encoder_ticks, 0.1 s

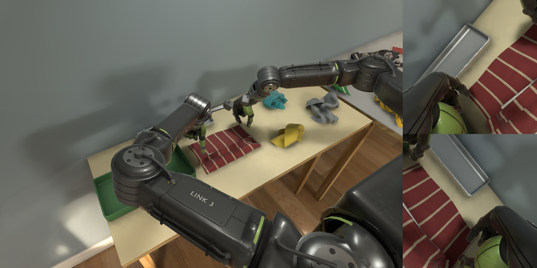R joints 84 26 -92 85 68 -68 47, 549 -69 861, -23 -6 -97, 93 27 -24, 13, tips 15 27 124, 15 66 125, 7 44 74, -10 40 66, -21 39 59. L joints 93 33 -106 88 -103 60 -131, 547 132 860, -26 6 -96, -94 20 27, 53, tips 15 1 124, 15 -90 126, 6 -44 74, -10 -40 66, -21 -39 59. Torso joints 382. Base. Camera 53 390 1515, 59 -32 -74, -50 -87 -2
2999,2344,1001,3015,2822,1274,2584,13,15,27,124,15,66,125,7,44,74,-10,40,66,-21,39,59,3108,2421,839,3047,872,2736,554,53,15,1,124,15,-90,126,6,-44,74,-10,-40,66,-21,-39,59,382,0,0,2048

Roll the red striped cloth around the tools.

2988,2366,1008,3030,2810,1323,2528,13,15,27,124,15,67,125,7,43,74,-10,40,66,-21,39,59,3109,2421,839,3047,873,2737,553,39,15,-11,124,15,-80,125,6,-44,75,-10,-41,65,-22,-39,58,382,0,0,2048
